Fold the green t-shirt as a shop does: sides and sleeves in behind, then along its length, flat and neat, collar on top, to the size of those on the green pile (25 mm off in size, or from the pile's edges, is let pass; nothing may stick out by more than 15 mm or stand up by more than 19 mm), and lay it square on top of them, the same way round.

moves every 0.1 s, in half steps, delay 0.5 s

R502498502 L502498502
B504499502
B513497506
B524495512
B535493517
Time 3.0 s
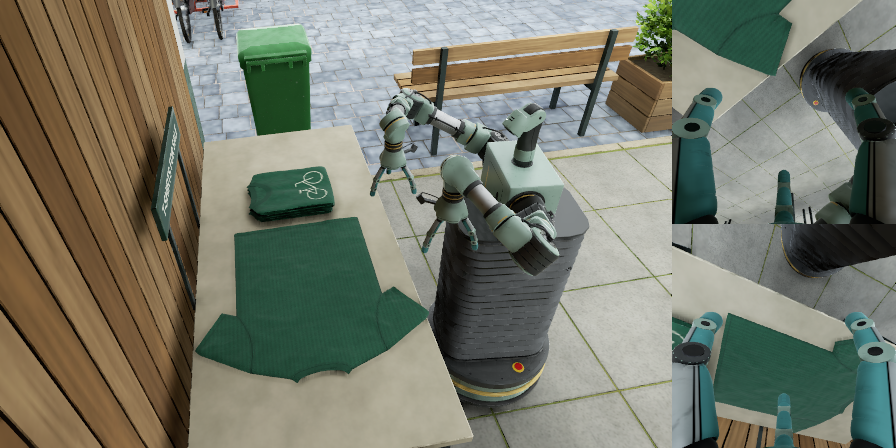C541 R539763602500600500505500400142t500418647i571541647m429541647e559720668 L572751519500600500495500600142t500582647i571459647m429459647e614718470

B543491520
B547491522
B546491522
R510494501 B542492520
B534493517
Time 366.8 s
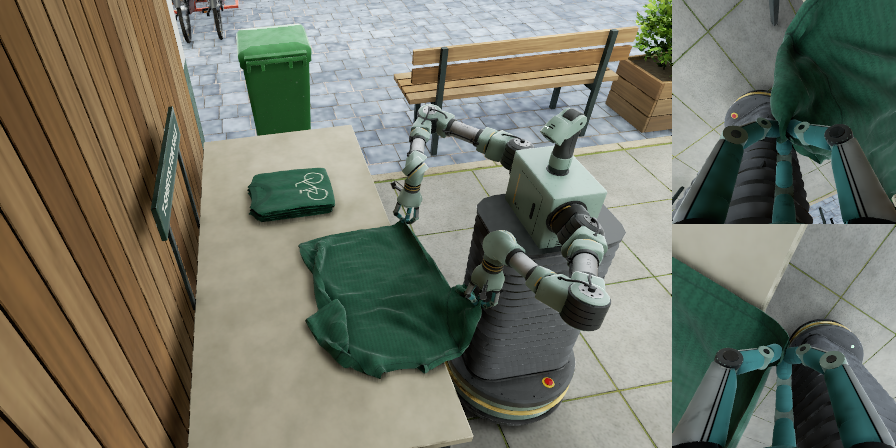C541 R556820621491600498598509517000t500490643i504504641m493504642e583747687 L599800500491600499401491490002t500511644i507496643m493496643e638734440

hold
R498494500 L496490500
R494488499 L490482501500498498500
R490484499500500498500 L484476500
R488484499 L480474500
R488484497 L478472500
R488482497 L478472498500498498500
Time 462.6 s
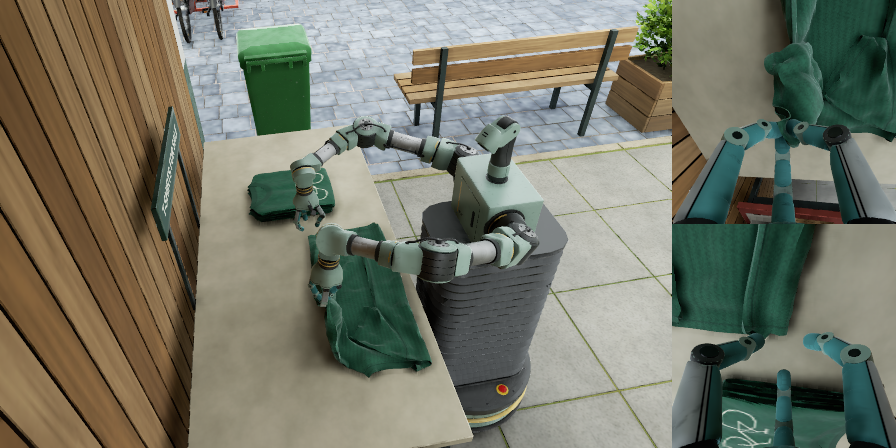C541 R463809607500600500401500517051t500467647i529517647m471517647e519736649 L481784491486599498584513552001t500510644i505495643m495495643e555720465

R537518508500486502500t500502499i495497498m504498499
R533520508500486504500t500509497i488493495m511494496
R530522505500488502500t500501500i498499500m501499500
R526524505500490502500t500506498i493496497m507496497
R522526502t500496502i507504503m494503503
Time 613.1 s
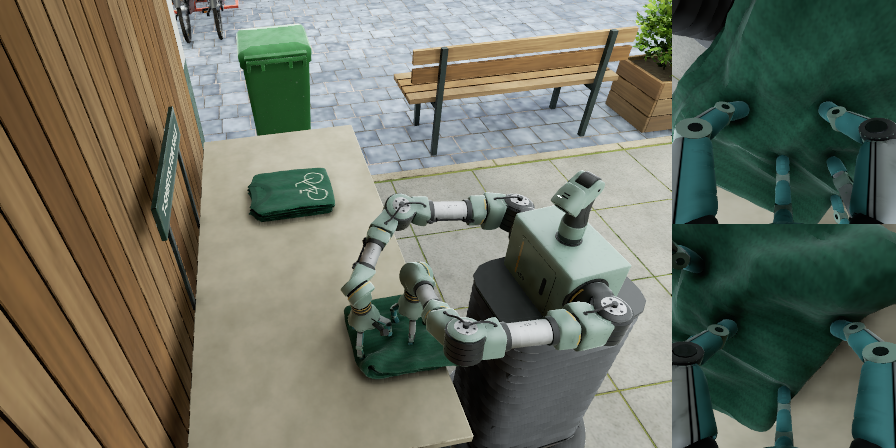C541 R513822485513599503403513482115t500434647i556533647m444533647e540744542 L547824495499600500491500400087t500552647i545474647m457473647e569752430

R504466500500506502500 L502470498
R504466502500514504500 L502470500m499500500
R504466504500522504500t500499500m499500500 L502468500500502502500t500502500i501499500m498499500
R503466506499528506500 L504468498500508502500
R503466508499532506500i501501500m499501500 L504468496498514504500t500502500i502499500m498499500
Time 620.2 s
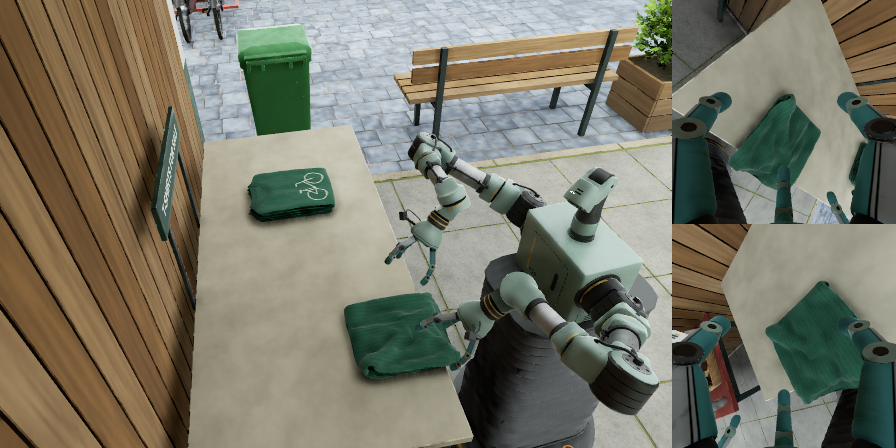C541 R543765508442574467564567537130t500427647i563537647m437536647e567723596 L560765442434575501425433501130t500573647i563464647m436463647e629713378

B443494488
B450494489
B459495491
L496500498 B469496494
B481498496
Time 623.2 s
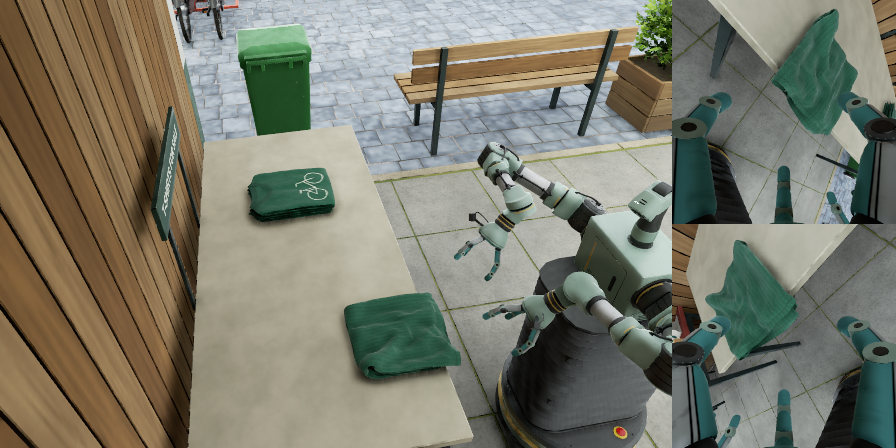C541 R599796537439574472567567531130t500427647i563537647m437536647e632752624 L609796470434575507426433507130t500573647i563464647m436463647e674742402

R502552500e498558500 L502554500e498558500
R502552500e500556500 L502552500e498556502
R502554500e498558500 L502554500e498558502
R502552500e500556500 L502552500e498558502
R502554500e498558500 L502554500e498558502
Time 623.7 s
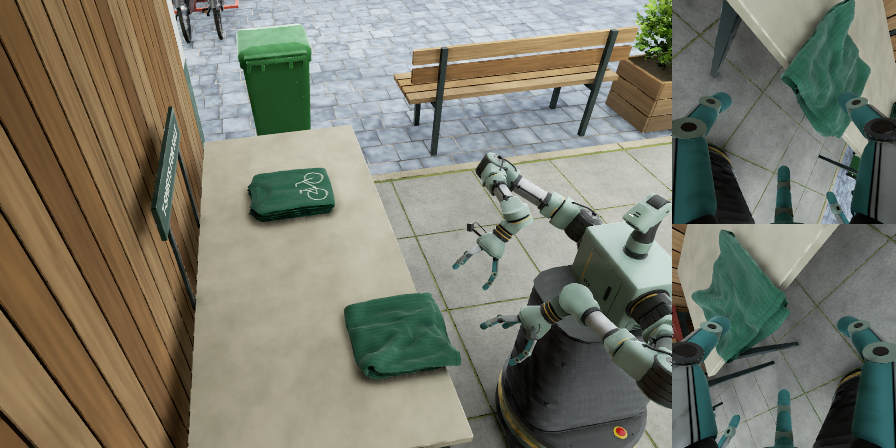C541 R599807537439574472567567531130t500427647i563537647m437536647e632763624 L609807470434575507426433507130t500573647i563464647m436463647e674753402

R502550500e500556500 L502550500e498556502
R502544500e500554498 L502544500e500554502
R502534500e502546498 L502534502e502546502
R502522500 L502522502
hold
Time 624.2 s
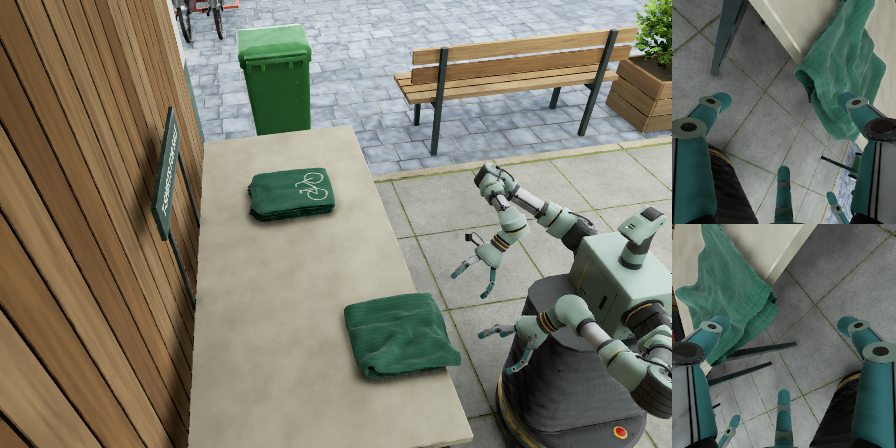C541 R599818537439574472567567531130t500427647i563537647m437536647e632774624 L609818470434575507426433507130t500573647i563464647m436463647e674764402

L502502500
hold
hold
R500508498500500502500 L502508502500500502500
R500516498498500504500 L500516504500500504500
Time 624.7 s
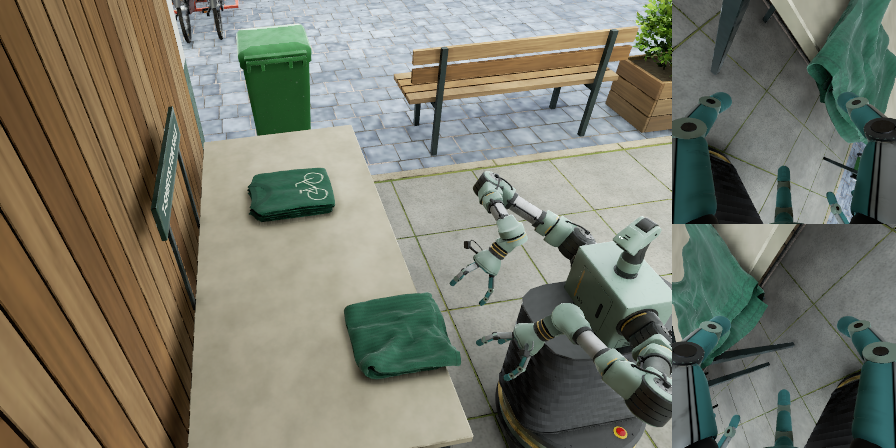C541 R599825537439574472567567531130t500427647i563537647m437536647e632784624 L609826471434575507426434507130t500573647i563464647m436463647e675774402

R498526496497500506500 L497526506501500508500
R496532496497500508500 L495532508501500508500
R495538493495500509500 L493538507501500510500
R495542491495500509500 L493540509501500512500
R495544491495500509500 L493544509501500512500
R495544491495500509500 L493544509501500512500
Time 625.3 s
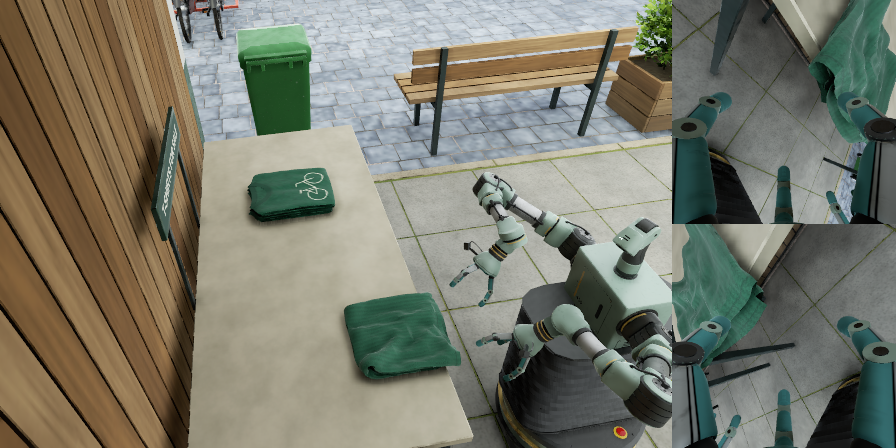C541 R598827537438573472566568531130t500427647i563537647m437536647e632785624 L609827471433574506426433507130t500573647i563464647m436463647e674775402

R495544493495500509500 L493542509501500512500
R495540493495500509500 L493540509501500512500
R494536495497500510500 L495536508501500510500
R496528496497500508500 L495528506501500508500
R498518496 L498520504501500506500
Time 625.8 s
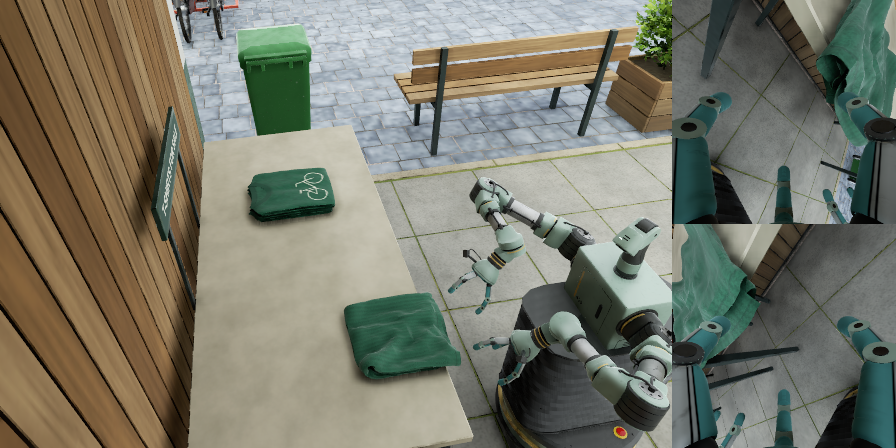C541 R597835536434569470562573529130t500427647i563537647m437536647e629790623 L607835472428569507431427506130t500573647i563464647m437463647e670779402

hold
hold
hold
R502498500
hold
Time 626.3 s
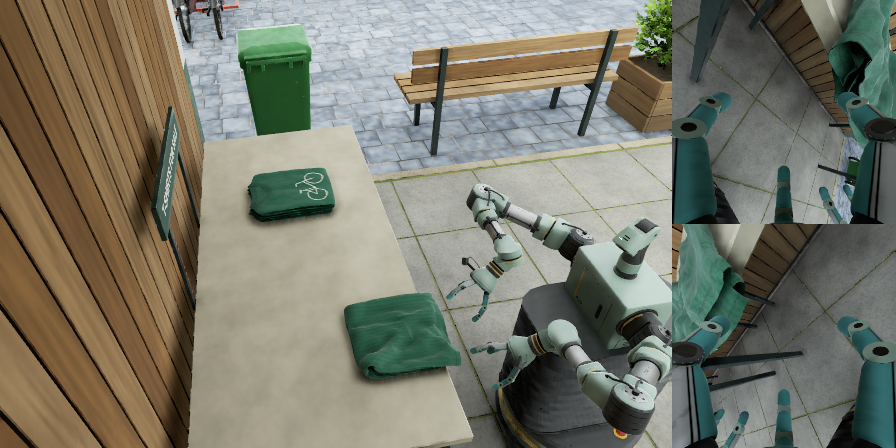C541 R595842534430564468558577527130t500427647i563537647m437536647e627797622 L606842474423564507437423506130t500573647i563464647m437463647e665785403

hold
hold
hold
R500498500
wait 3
R502498500 B499500500
B490500501
B476500502
B464500503
B461500504
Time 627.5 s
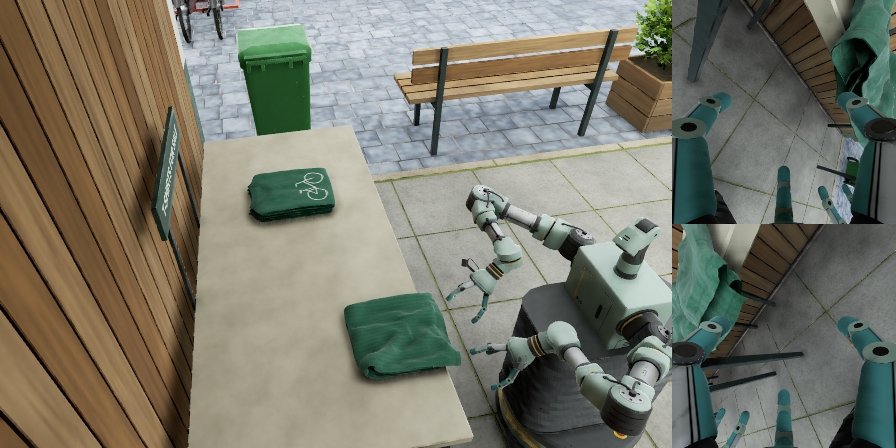C541 R595843534430563468558577526130t500427647i563537647m437536647e626798622 L606843474422563507438422506130t500573647i563464647m437463647e664787404

L504496502 B470499503
B486499501
hold
hold
hold
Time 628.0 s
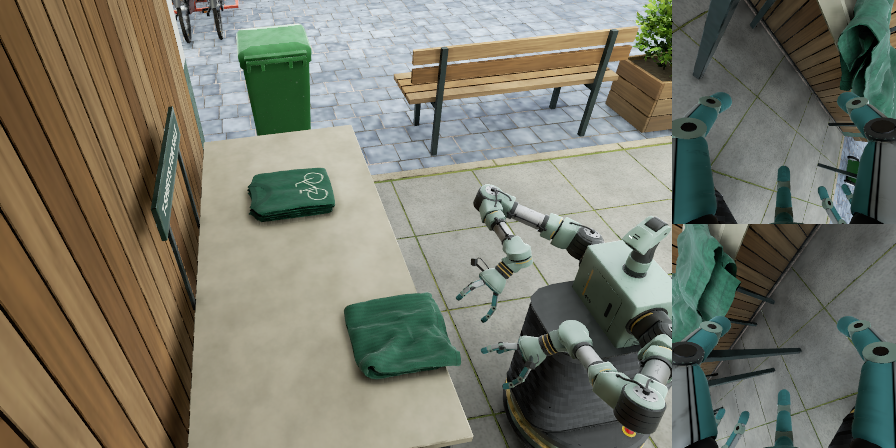C541 R606843535430563467557577527130t500427647i563537647m437536647e635798623 L617843475422563507438422505130t500573647i563464647m437463647e673787405

hold
hold
hold
hold
hold
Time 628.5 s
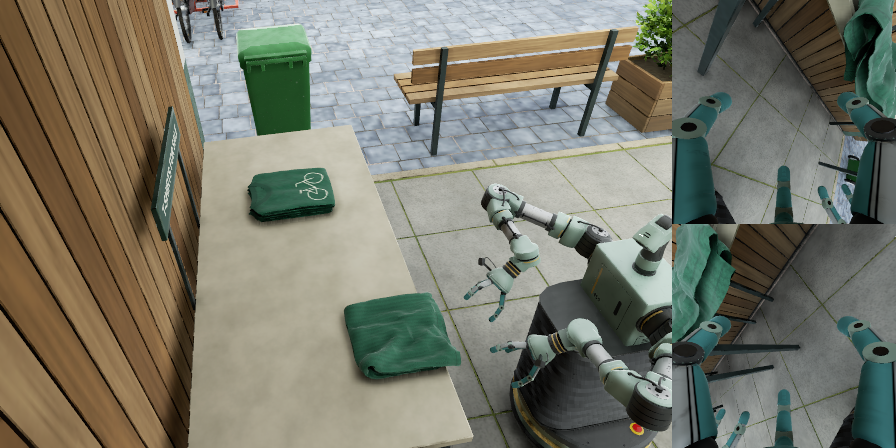C541 R610844536430564467558577527130t500427647i563537647m437536647e642798624 L621844476423563506437422505130t500573647i563464647m437463647e681787406

L504498502
L506500505500502498500
L507506509500506496500
L509512513501510492500
L512516517501512488500
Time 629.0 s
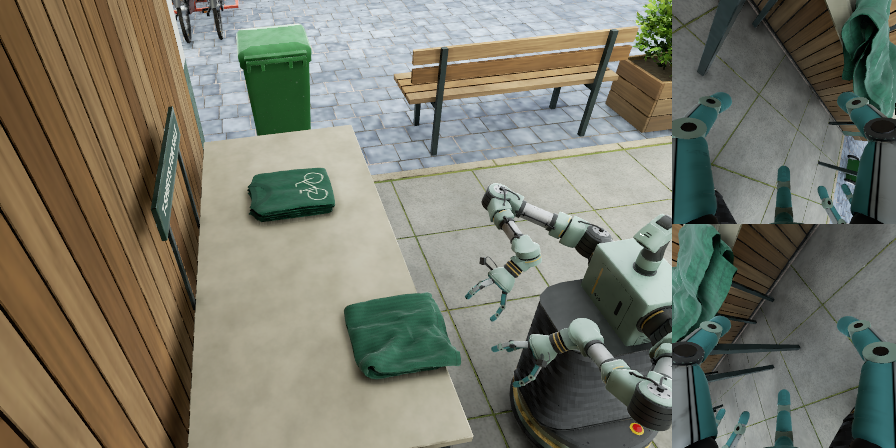C541 R611843536430563467557577527130t500427647i563537647m437536647e642798624 L622843476422563507437422505130t500573647i563464647m437463647e681787406

L515520524504516486500
L521524531504520482500
L526526537506524481500
L529526544508526479500
L533526550513530477500e497534490
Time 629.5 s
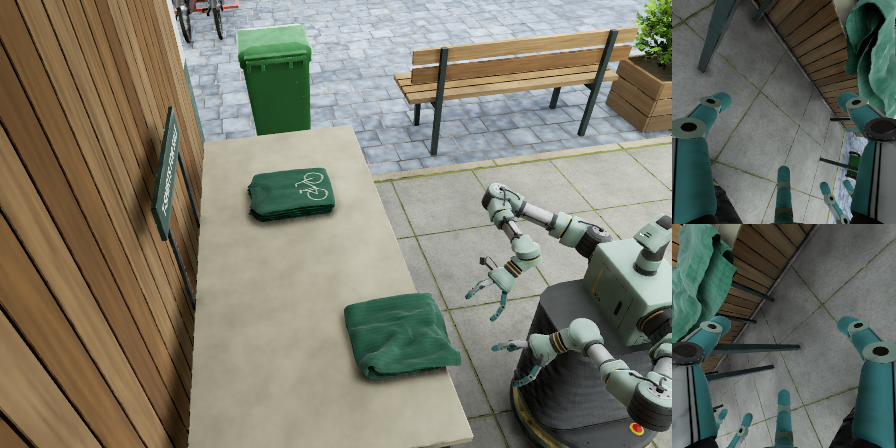C541 R611843536430563467557577527130t500427647i563537647m437536647e642798624 L623845477424565509436424507130t500573647i563464647m437463647e681787406

L538524557517534476500e497542490
L541518563521536476500
L545510567527538477500
L546502574533540480500
L546488576538540482500
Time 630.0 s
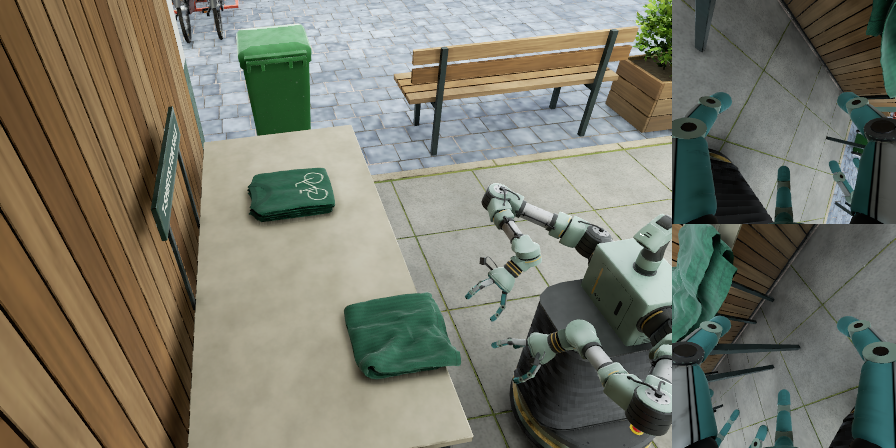C541 R611843536430563467557577527130t500427647i563537647m437536647e642798624 L628850484435573522428432514130t500573647i563464647m436463647e681790405

L546474578544538485500
L540458577552536488500
L532442572557532490500
L523426565563526495500e510554487
L510410555568520500500e512554487
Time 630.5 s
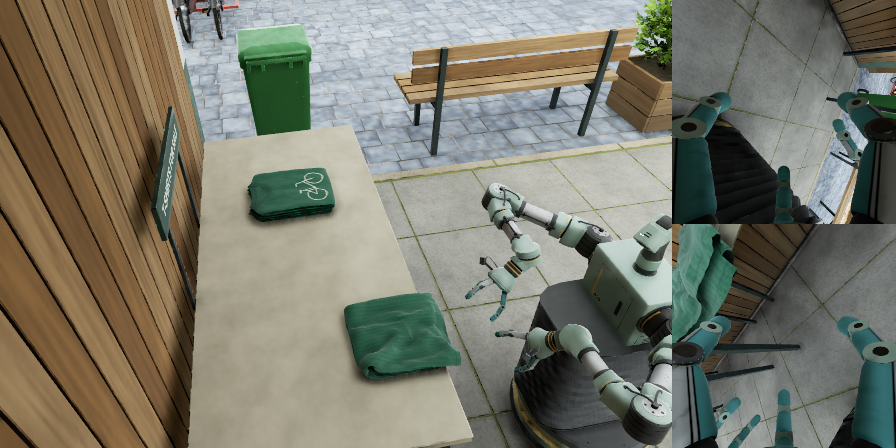C541 R611843536430563467557577527130t500427647i563537647m437536647e642798624 L636853498456576547423441523130t500573647i563464647m436463647e680798403

L493396542572512504500e512558487
R502496500 L475384525576502507500e516560484
L457376505577490511500e518562486
L442376483577480513500e520558486
L426380459573470514500e522558486
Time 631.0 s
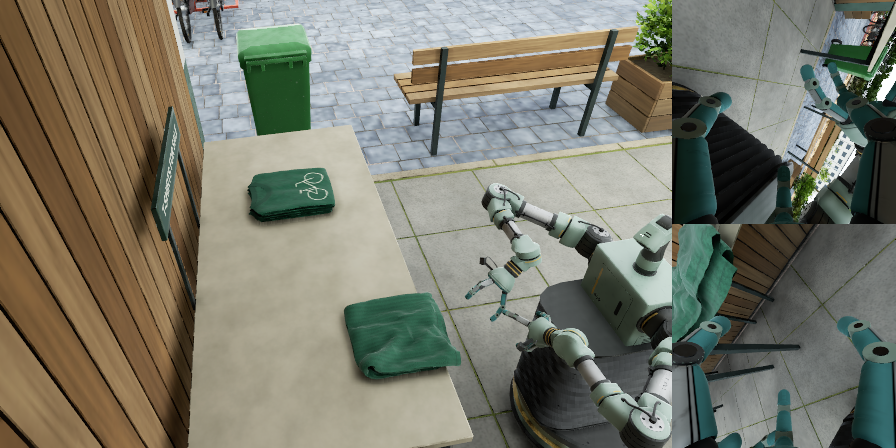C541 R611843536430563467557577527130t500427647i563537647m437536647e642798624 L644844513475556579423439519130t500573647i563464647m436463647e681808401

L416388440569460516500e519556492
L414398428562452517500e517548492
L420414423552446518500e513538495
L428430421540442519500e506526501
L438450425528438517500e502520502
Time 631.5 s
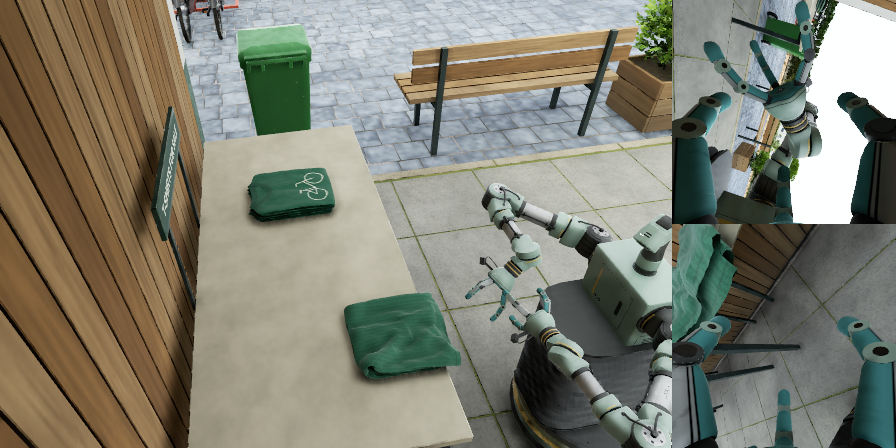C541 R611843536430563467557577527130t500427647i563537647m437536647e642798624 L637820517472509596427433485130t500573647i563464647m436463647e684818398

L446468427517436514500e498510504
L452488430505434509500e496508504
L456506429496434504500e496504504
L460520429486434498500e493500505
L464534427479436492500e496502504
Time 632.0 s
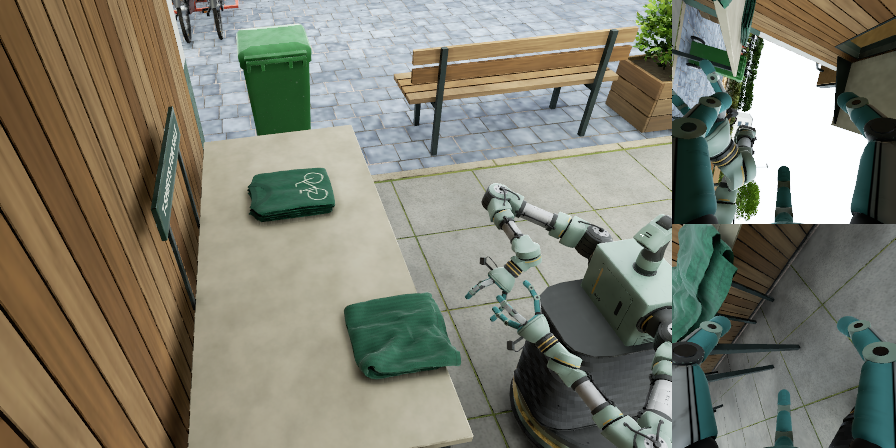C541 R611843536430563467557577527130t500427647i563537647m437536647e642798624 L620801502444470578448439440130t500573647i563464647m437463647e688825396

L472546430473438487500e494500503
L478554431466440484500e494500503
L485560434460444481500e494500503
L493562435456450479500e498502502
L501562440454454477500e496502504
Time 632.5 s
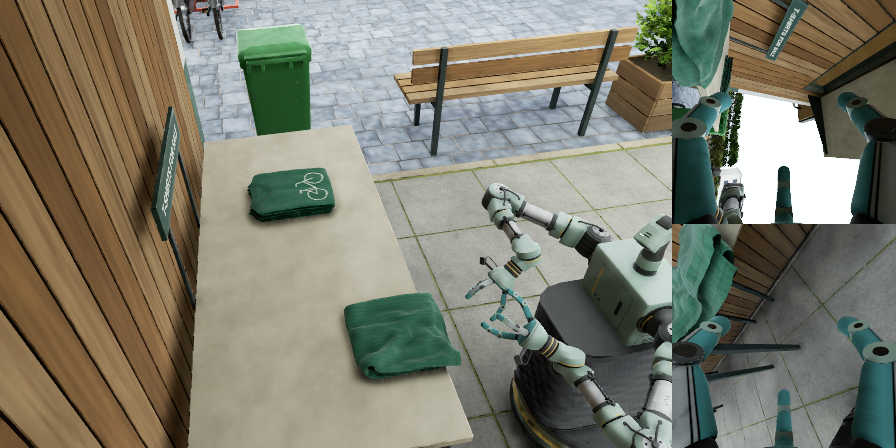C541 R611843536430563467557577527130t500427647i563537647m437536647e642798624 L610800487418466547482438424130t500573647i563464647m437463647e688827397

L506562444453460475500e495502506
L512558449453464475500e496500502
L515554453453470475500e498502502
L519548458453474475500e496500504
L520542462455478475500e496500504
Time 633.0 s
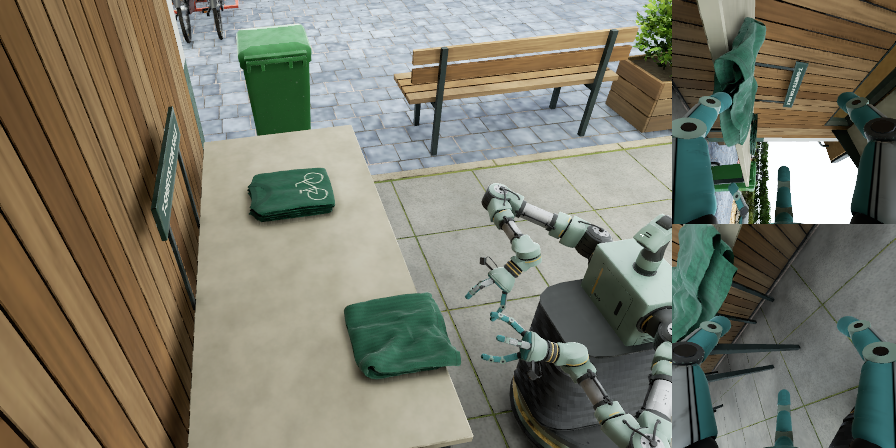C541 R611843536430563467557577527130t500427647i563537647m437536647e642798624 L605812473403484519501421438130t500573647i563464647m437463647e687826397

L520538466458480477500
L519532470462484480500
L519526476466488482500
L516522480470492484500
L514516483475492487500
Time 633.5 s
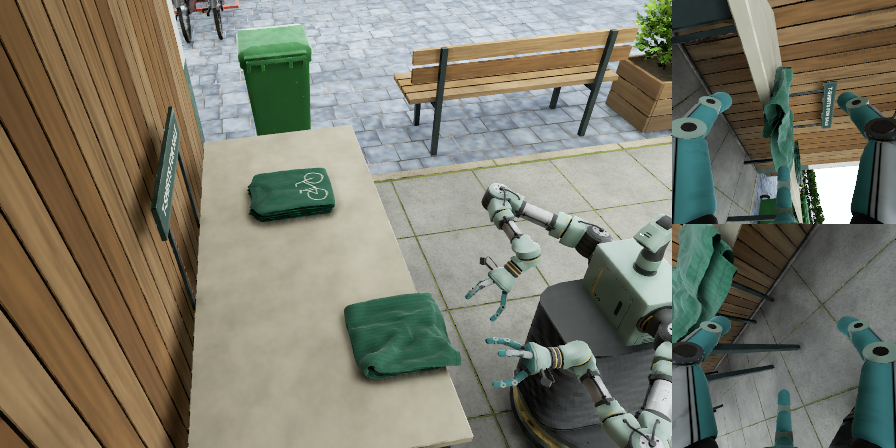C541 R611843536430563467557577527130t500427647i563537647m437536647e642798624 L607824463400504498497406467130t500573647i563464647m437463647e687827397

L512512487481494490500e498508504
L509506493487496492500e498508502
Le498506504
hold
hold
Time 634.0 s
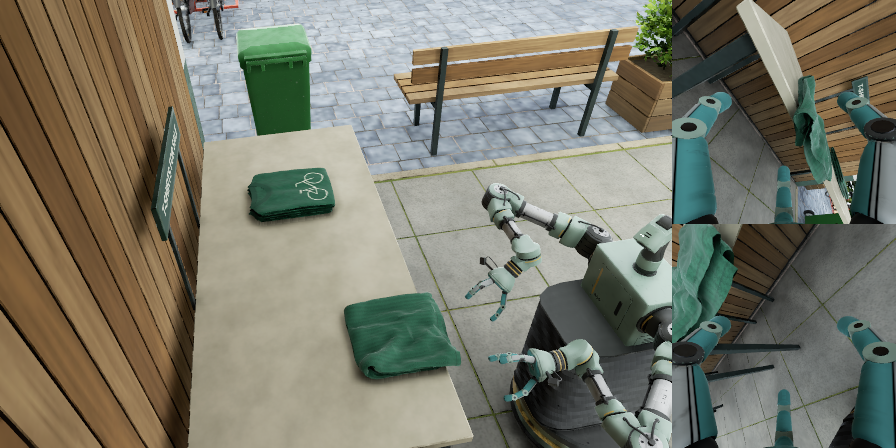C541 R611843536430563467557577527130t500427647i563537647m437536647e642798624 L611831457402515487487401490130t500573647i563464647m437463647e686826397

hold
hold
R502498500
R504500498500498498500
R508504497502494496500 L502498500
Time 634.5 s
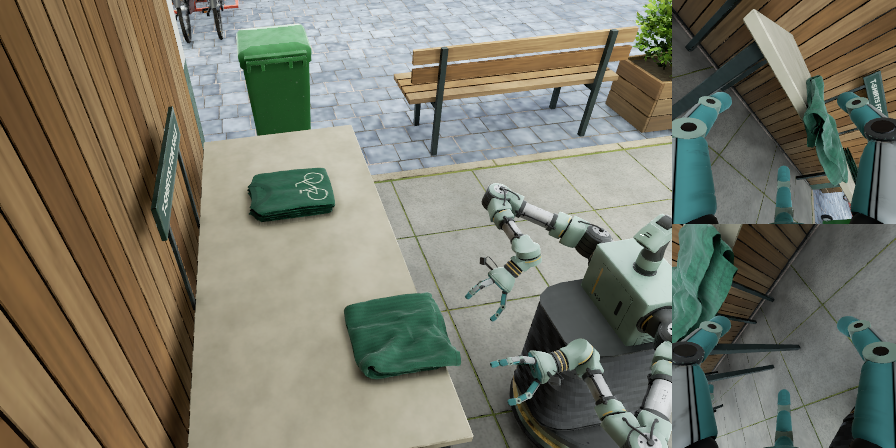C541 R611843536430563467557577527130t500427647i563537647m437536647e642798624 L612832455403518483482402497130t500573647i563464647m437463647e686827398

R513510495503492494500
R519514494503488490500
R525518491503484488500
R530522487504480484500
R536524484502478482500
R542526483502474480500
R549526479500470478500
R555524478498468478500
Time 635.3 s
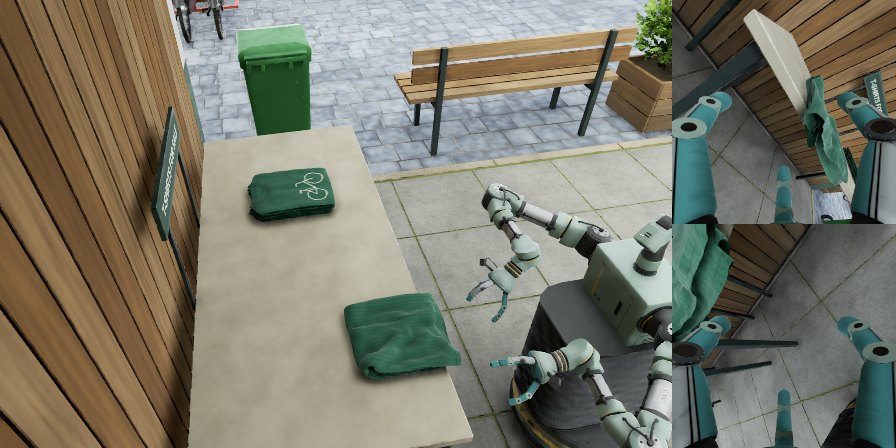C541 R613845535433566465558575530130t500427647i563537647m437536647e642799624 L612832455403518483483402497130t500573647i563464647m437463647e686827398

R559520474495466475500
R566516471491462473500e506522515
R572510470485460472500e510526517
R576500466479460471500e511524523
R576490466473460471500
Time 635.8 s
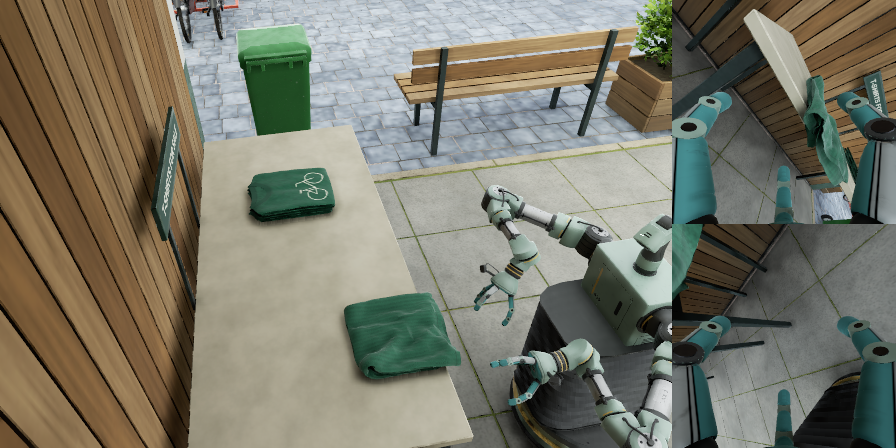C541 R620850532447574457561568541130t500427647i563537647m437536647e642802626 L612832455403518483483402497130t500573647i563464647m437463647e686827398

R576476464469462470500
R573464462463464472500e512534519
R569448461457468473500e514532522
R561434463451472474500e515530524 Le500500498
R548422467444478476500e517534526
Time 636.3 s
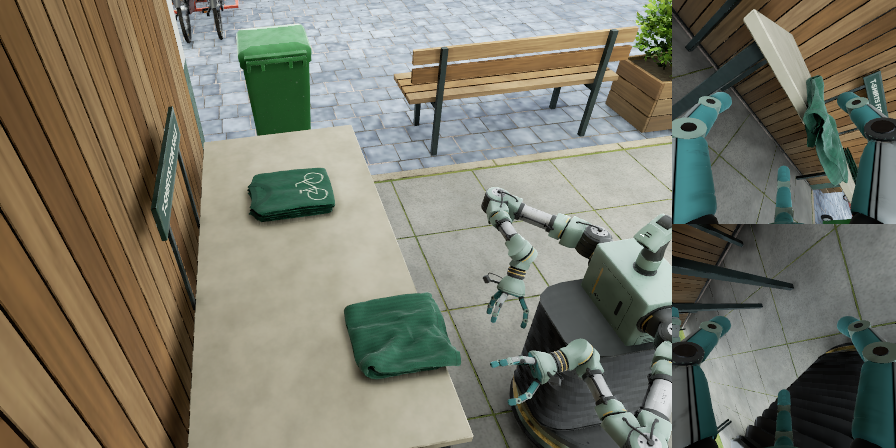C541 R634854526474577442561560552130t500427647i563537647m437536647e644807629 L612832455403518483483402497130t500573647i563464647m437463647e686827398

R533410472440486477500e519534524
R515400477438494479500e520534522
R496392483436502481500e521534527
R475388493434512482500e523534527
R453386503433520484500e523532525
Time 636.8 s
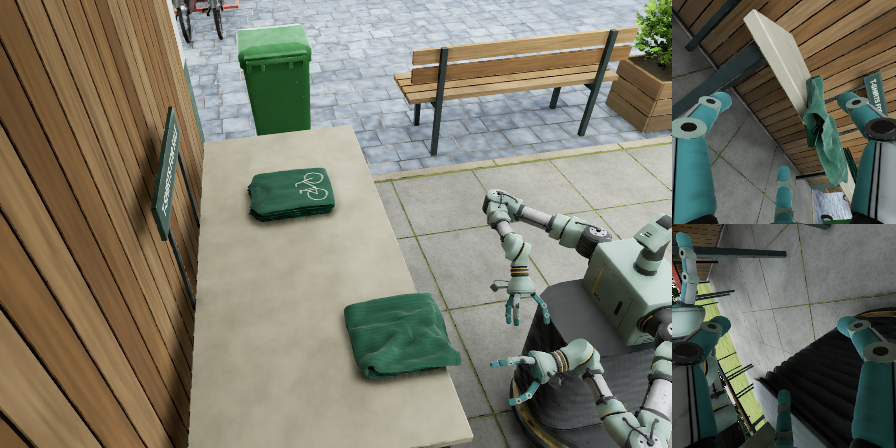C541 R648847517503562422559561552130t500427647i563537647m437536647e646812633 L612832455403518483483402497130t500573647i563464647m437463647e686827398

R437390509435530487500e520532520
R424394514438538493500
R420406513446544498500e506522505
R420420515453548503500e498516496
R415438521461554504500e495512491
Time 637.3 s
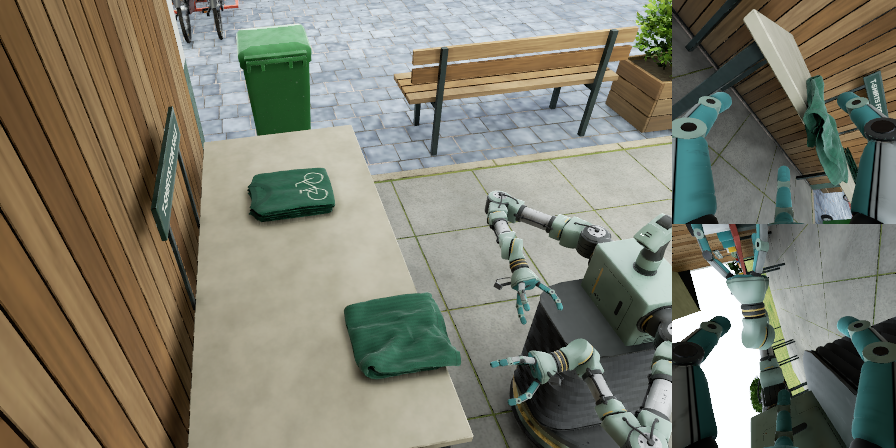C541 R651827513514524404567570527130t500427647i563537647m437536647e650818639 L612832455403518483483402497130t500573647i563464647m437463647e686826398

R409456526472558503500e493514489
R406474534480562502500e493512491
R405492542490564501500e495510493
R406510548500566500500e495508493
R410524552508568499500e493510493
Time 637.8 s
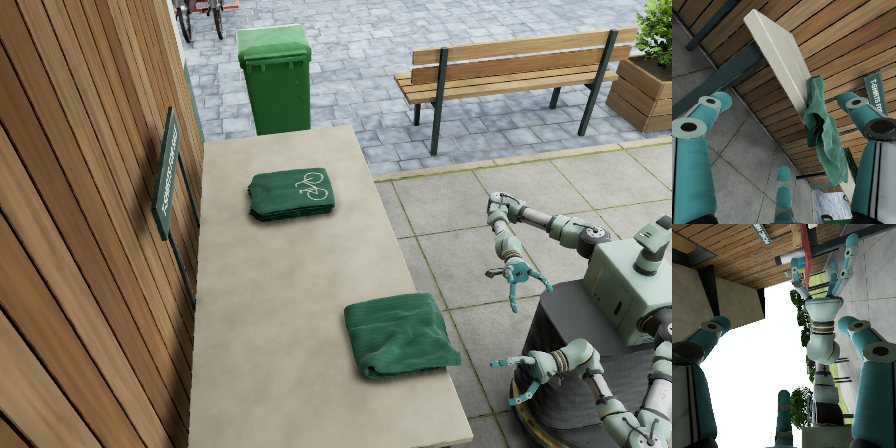C541 R637806515491484402570569482130t500427647i563537647m437536647e653822641 L612832455403518483483402497130t500573647i563464647m437463647e686827398

R415538555519566496500e491506489
R423550558525564495500e491508489
R433558561533560494500e493506491
R445562560539556494500e493508493
R457562558543550495500e491506487
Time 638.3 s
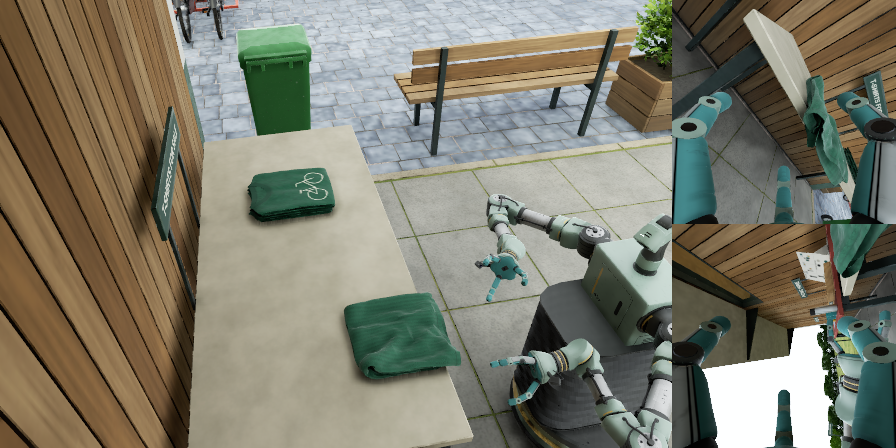C541 R617800522453471416554566448130t500427647i563537647m437536647e652823640 L612832455403518483483402497130t500573647i563464647m437463647e686827398

R468560553547546497500e489508489
R477554548549540497500e488506485
R483550544551536498500
R489546541550530500500
R494540540550526500500
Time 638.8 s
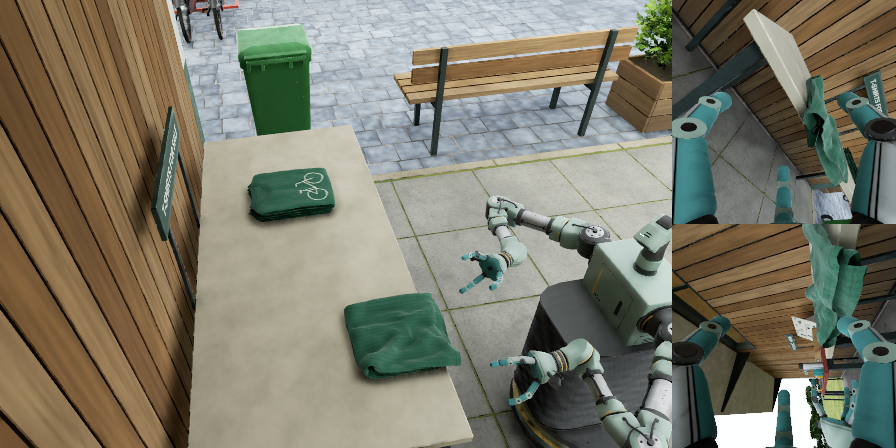C541 R601810534422485439532574441130t500427647i563537647m437536647e651825639 L612832455403518483483402497130t500573647i563464647m437463647e686827398

R496536536548522499500e491504489
R498530532544520499500e489506487
R501528528540518499500e489510487
R503522527536514498500e493504491
R503518523532512498500e493502491
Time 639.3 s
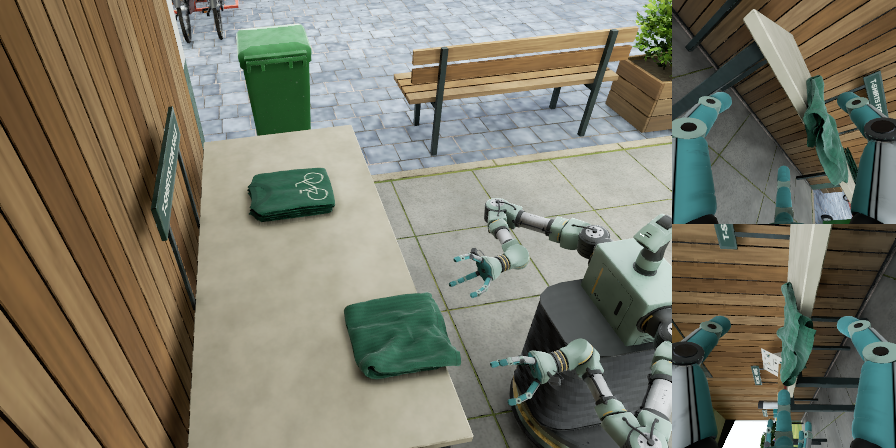C541 R595822544408503461519590461130t500427647i563537647m437536647e649825637 L612832455403518483483402497130t500573647i563464647m437463647e686827398

R504514519528508499500e495500489
R504510515524506499500e496502496
R505508511518506500500
R503502508512504499500
hold
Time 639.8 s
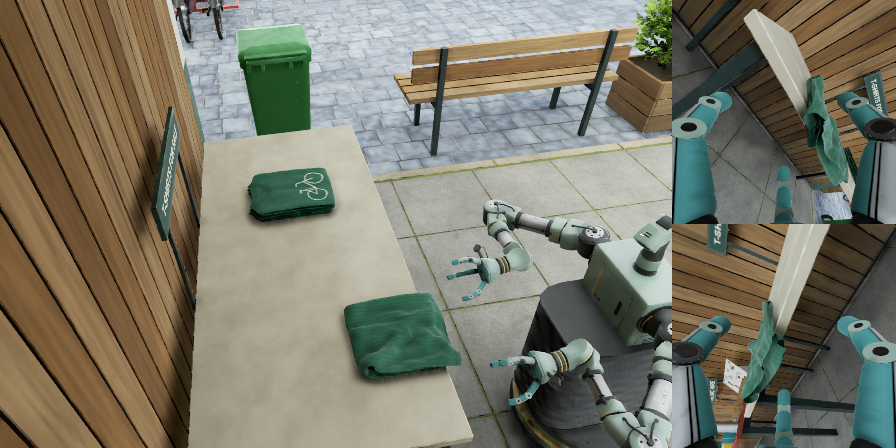C541 R595829550404513476517598487130t500427647i563537647m437536647e648826634 L612832455403518483482402497130t500573647i563464647m437463647e686827398

R502498502
hold
hold
R499500492 L497500510500500502500
R496504481500500502500 L490502517
